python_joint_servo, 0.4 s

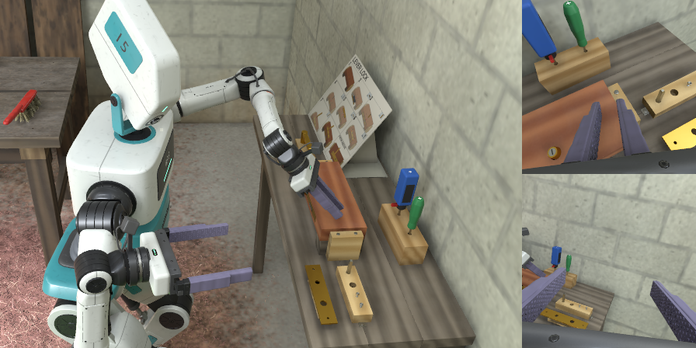R joints 7 48 71 132 -78 88 -4, 352 -388 1181, 91 41 -7, 41 -91 6, 128. L joints 105 24 -98 101 -120 71 77, 606 36 966, 70 -10 -70, -14 -99 0, 24. Torso joints 266. Base. Camera 399 -1190 1944, -1 81 -58, 100 6 7
right.servo_j([0.130, 0.845, 1.247, 2.310, -1.365, 1.528, -0.071])
right.gripper.move(0.128)
left.servo_j([1.840, 0.413, -1.710, 1.762, -2.101, 1.245, 1.346])
left.gripper.move(0.024)
torso.move(0.266)
base.move(0.000, 0.000, 0.000)

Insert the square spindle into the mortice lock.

right.servo_j([0.132, 0.847, 1.247, 2.309, -1.363, 1.528, -0.071])
left.servo_j([1.798, 0.002, -1.709, 1.353, -2.106, 1.399, 1.518])
